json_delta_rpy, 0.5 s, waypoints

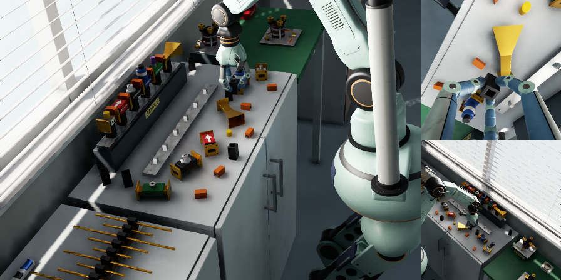R 427 -148 91, -1 0 -100, 99 15 -1, 23, tips 0 -19 146, 16 9 146, -18 9 146. Base. Camera -125 1326 1002, 33 -74 -58, -93 -35 -9

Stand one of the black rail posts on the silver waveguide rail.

{"arm": {"position": {"x": 102.1, "y": 170.6, "z": 0.1}, "rotation": {"roll": 0.3, "pitch": 0.1, "yaw": -7.8}, "grip": 0.06, "thumb": {"thumb_x": 0.0, "thumb_y": 9.0, "thumb_z": -4.1}, "index": {"index_x": -14.0, "index_y": -5.0, "index_z": -7.0}, "middle": {"middle_x": 14.1, "middle_y": -5.7, "middle_z": -6.1}}, "base": {"forward": -0.1, "left": 0.1, "turn_left": 0.0}}
